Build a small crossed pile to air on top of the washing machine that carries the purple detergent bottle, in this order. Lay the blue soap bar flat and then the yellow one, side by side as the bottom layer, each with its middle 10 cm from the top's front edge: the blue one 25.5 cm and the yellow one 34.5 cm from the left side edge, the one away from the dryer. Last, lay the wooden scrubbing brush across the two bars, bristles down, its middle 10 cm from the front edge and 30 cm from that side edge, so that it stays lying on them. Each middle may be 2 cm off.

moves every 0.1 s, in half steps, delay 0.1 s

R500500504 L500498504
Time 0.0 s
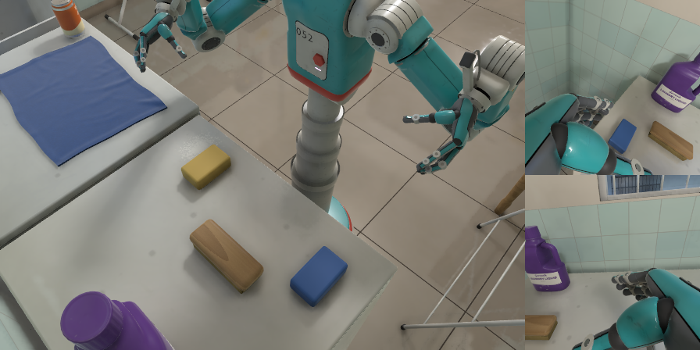C554 R452615396535554423410496457063t510492581i514569582m503570583r492570580l481569568e463642460 L555609340411545500486473595063t510508581i514431582m503430583r492430580l481431568e596635380

Lt500501500i500498500
Lt500505498i500493497m500496498r500498499
R500498502 Lt500511494i500488493m500490494r500493496l500496498
Lt499514491i500482488m500487492r500487492l499492494
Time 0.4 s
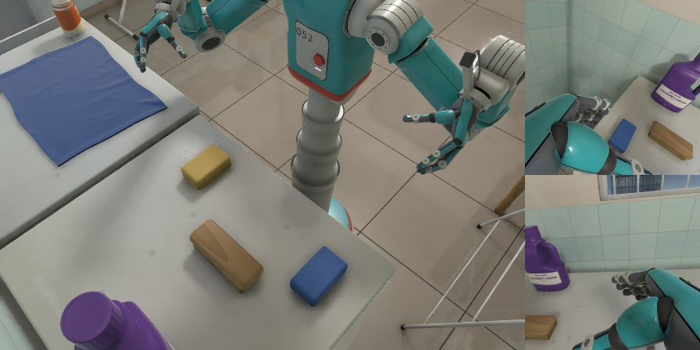C554 R452615396535554423410496457063t510492581i514569582m503570583r492570580l481569568e463642460 L555609340411545500486473595063t510509581i514429582m503429582r492429580l481431568e596635380

Lt500512490i500489491m500488492r500486491l498488490
Li500492493m500491493r500491494l498489489
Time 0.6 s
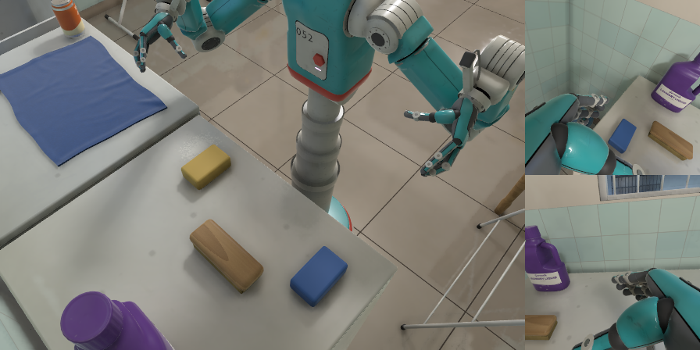C554 R452615396535554423410496457063t510492581i514569582m503570583r492570580l481569568e463642460 L555609340411545500486473595063t510518576i514420577m503421578r492423576l481428566e596635380

Li500496496r500494495l499493492
Li500499498
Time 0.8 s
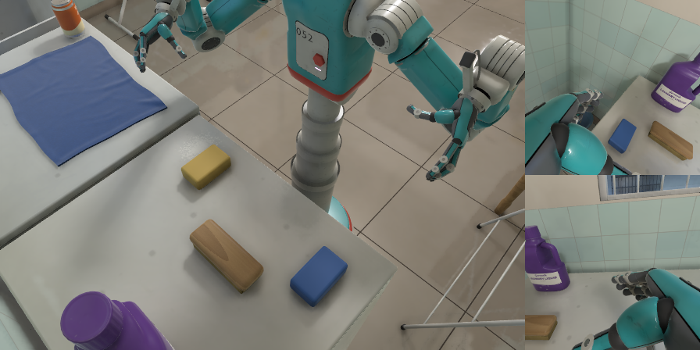C554 R452615396535554423410496457063t510492581i514569582m503570583r492570580l481569568e463642460 L555609340411545500486473595063t510524571i514414572m503415573r492415571l480421559e596635380

hold
L499510492504496500500i500501500
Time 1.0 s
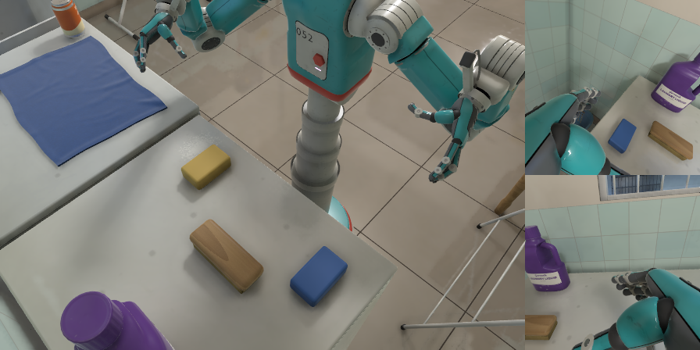C554 R452615396535554423410496457063t510492581i514569582m503570583r492570580l481569568e463642460 L555609340411545500486473595063t510524570i514412570m503413571r492412569l480419557e596635380

L498528476512488497500t500500501i500501501m500501501r500501501l500499499
L493550462518482495500t500497503
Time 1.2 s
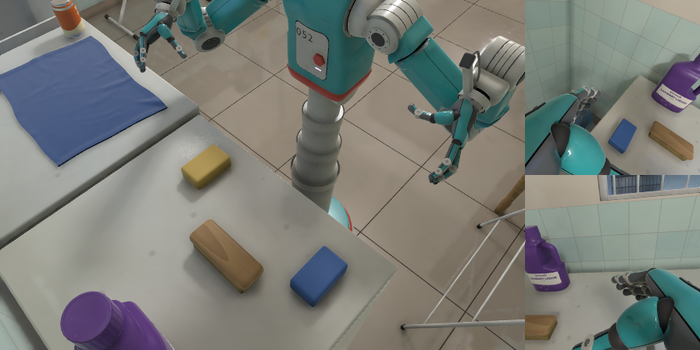C554 R452615396535554423410496457063t510492581i514569582m503570583r492570580l481569568e463642460 L555610339411545499485472595063t510525569i514413570m503412571r492412568l480418556e596635380

L488568455523478490500t500493505i500503502m500502501r500503502l500500501
L484578453525476486500t500497502i500502501m500501500
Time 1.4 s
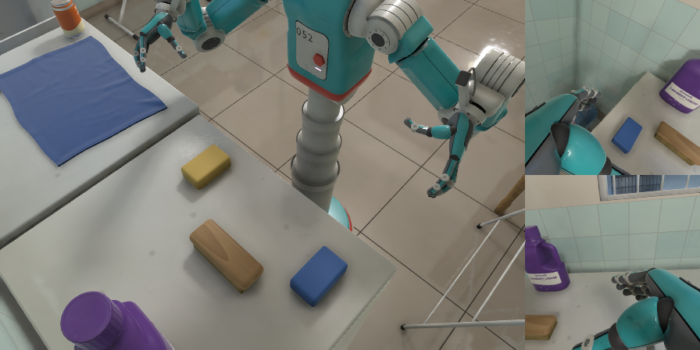C554 R452615396535554423410496457063t510492581i514569582m503570583r492570580l481569568e463642460 L554615335412547497479466592063t510524571i514414571m503413571r492413569l480418556e596636381

L478582458525476482500t500490506i500506504m500503502r500503502l501501502
L473584464522478478500t500501500i500500501m500499500
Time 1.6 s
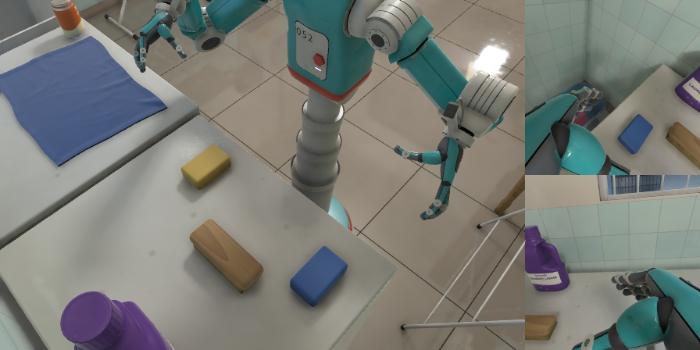C554 R452615396535554423410496457063t510492581i514569582m503570583r492570580l481569568e463642460 L552624329415552494469459586063t510520573i514415572m503414572r492414570l480419557e596636381

L469584470520480474500t500493504i500505503m500503502r500503502l501502502
L464582477516482471500t500504498i500501501m500503503r500502502
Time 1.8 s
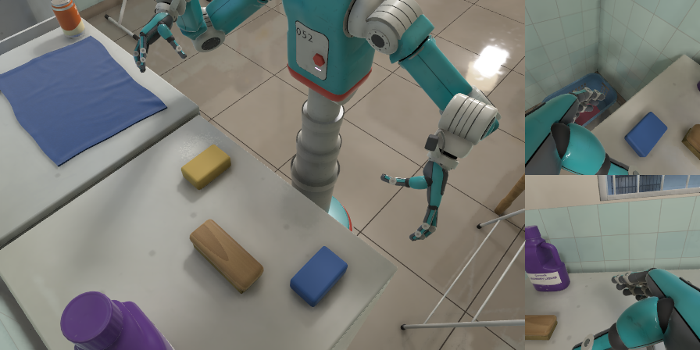C554 R452615396535554423410496457063t510492581i514569582m503570583r492570580l481569568e463642460 L549634325419559492459454579063t510516576i514418574m503415573r492416571l480420558e596634379

L460582483513484465500t500498501i500504502m500502501
L457580490506486457500t500504498i500500501m500502502r500501501l500500499e460480453
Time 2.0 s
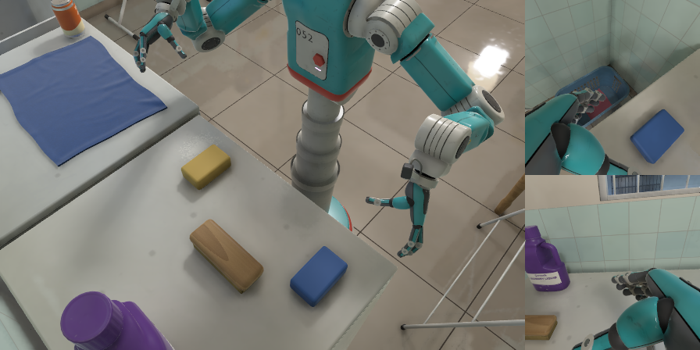C554 R452615396535554423410496457063t510492581i514569582m503570583r492570580l481569568e463642460 L546643322427568491449454573063t510516576i514419575m503417574r492417572l481422560e595631376

L455574496500488452500t500497502i500503502e430516458
L446562501492492447500t500503499i500499500
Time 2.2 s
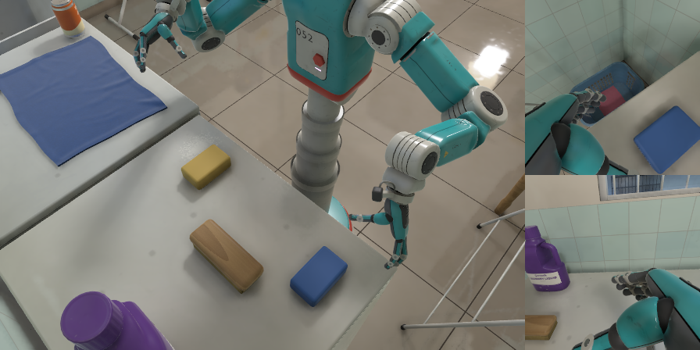C554 R452615396535554423410496457063t510492581i514569582m503570583r492570580l481569568e463642460 L541652320438578490439461569063t510517576i514420576m503417574r492418573l481422561e591628371

L438544503481498443500t500502499
L440524505476500448500
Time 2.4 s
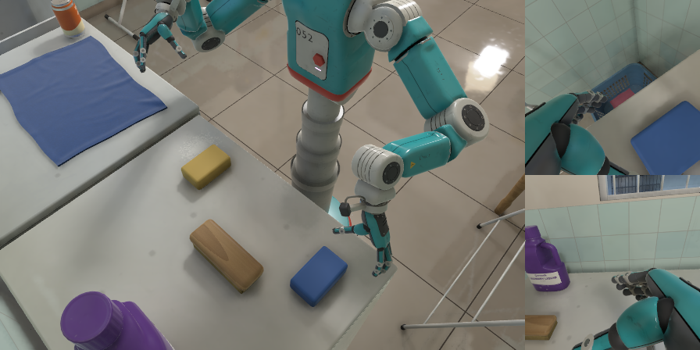C554 R452615396535554423410496457063t510492581i514569582m503570583r492570580l481569568e463642460 L536660319455588486430475567063t510517576i514421576m503418576r492418573l481423561e583632367

L454508506477502460500
L470500504482502473500
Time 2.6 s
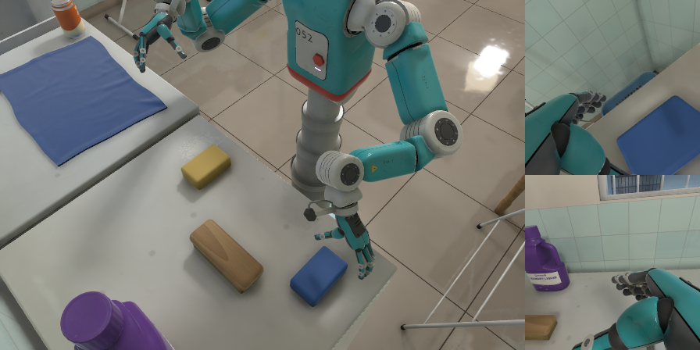C554 R452615396535554423410496457063t510492581i514569582m503570583r492570580l481569568e463642460 L530663319473594478427495568063t510519575i514419576m503419576r492418573l481423561e573636365

L486498503489502489500
hold
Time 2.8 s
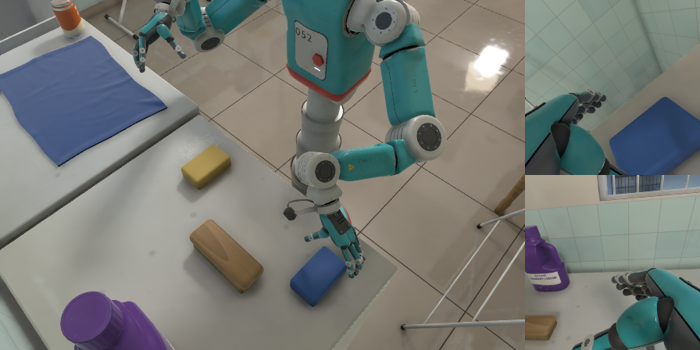C554 R452615396535554423410496457063t510492581i514569582m503570583r492570580l481569568e463642460 L527663319483594472428508569063t510519575i514419576m503419576r492418573l481422561e567637365

hold
hold
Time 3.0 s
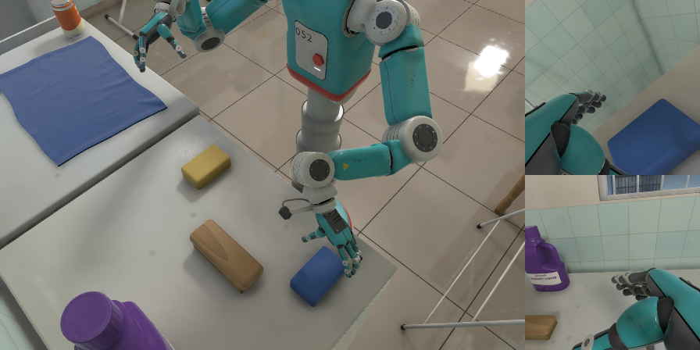C554 R452615396535554423410496457063t510492581i514569582m503570583r492570580l481569568e463642460 L526663319484594470428510569063t510519575i514419576m503419576r492418573l481422561e567637365

hold
L502498504
L504498506
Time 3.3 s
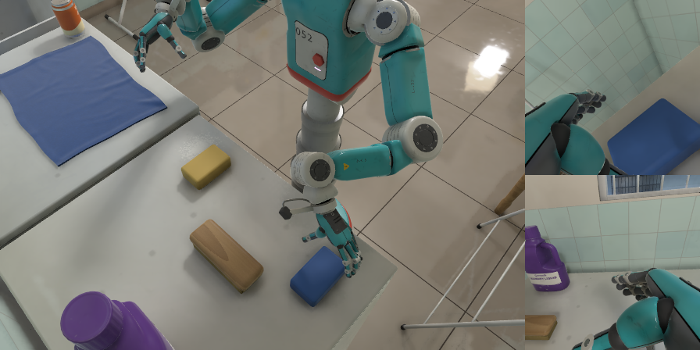C554 R452615396535554423410496457063t510492581i514569582m503570583r492570580l481569568e463642460 L526663319484594470428510569063t510519575i514419576m503419576r492418573l481422560e567637365

hold
hold
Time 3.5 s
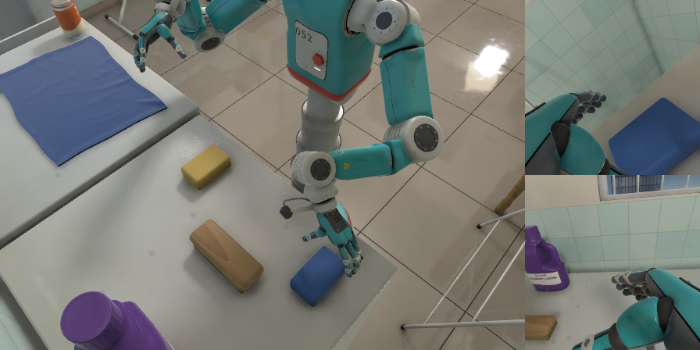C554 R452615396535554423410496457063t510492581i514569582m503570583r492570580l481569568e463642460 L527663319484594470428510569063t510519575i514419576m503419576r492418573l481422560e567637365

hold
L498514498
L495530492500502498500t500497502i500503501m500503502r500503502l500502501
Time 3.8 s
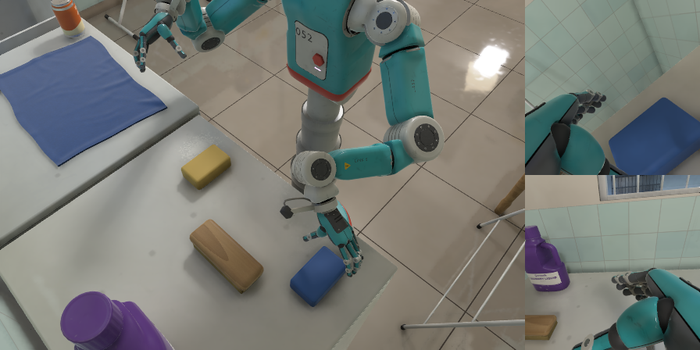C554 R452615396535554423410496457063t510492581i514569582m503570583r492570580l481569568e463642460 L527663319484594470428510569063t510519575i514419576m503419576r492418573l481422560e567637365

L493540489t500493504i500506503m500502501
L493542489t500499501i500505503m500504503r500504503l500504503
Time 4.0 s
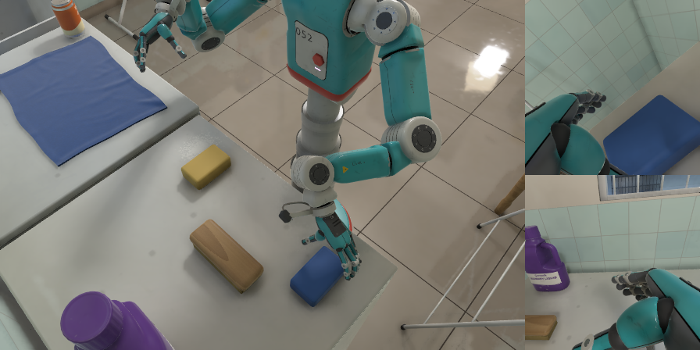C554 R452615396535554423410496457063t510492581i514569582m503570583r492570580l481569568e463642460 L526666318484594470429510570063t510519575i514420576m503419576r492419574l481423561e566638366

L493538491t500497501m500504503r500504503
L495530492
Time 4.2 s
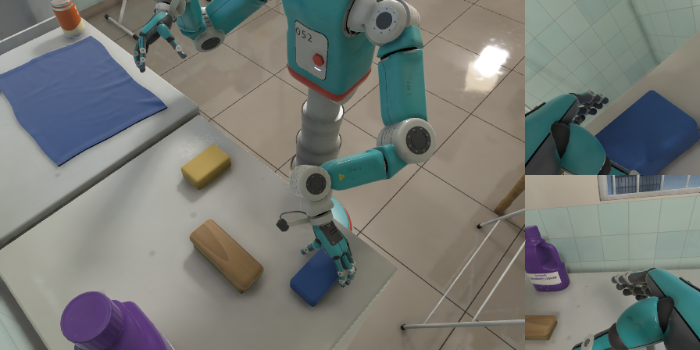C554 R452615396535554423410496457063t510492581i514569582m503570583r492570580l481569568e463642460 L525671317484594470429510570063t510515577i514424578m503421577r492421575l482426564e564639366

L498516496t500497501
Lt500491503i500506502m500504500
